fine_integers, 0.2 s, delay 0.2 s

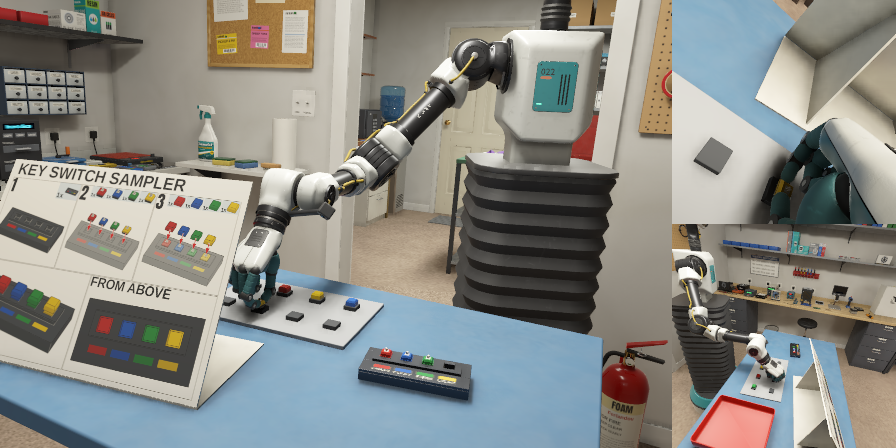R 493 -561 867, 0 0 -100, 96 -29 0, 4, tips 18 32 107, 18 58 109, 6 43 69, -10 40 61, -21 40 55. Base. Camera 1339 -319 1234, -96 -13 -23, -14 99 4
49285,-56053,86750,-25178,-18750,-36,363,1762,3226,10695,1817,5829,10853,628,4348,6860,-954,4029,6056,-2080,4033,5480,0,0,0

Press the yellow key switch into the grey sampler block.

49318,-56021,87396,-25178,-18749,-35,0,1743,3756,10360,1922,5168,10514,629,4350,6513,-949,4128,5729,-2084,4036,5249,2,0,0
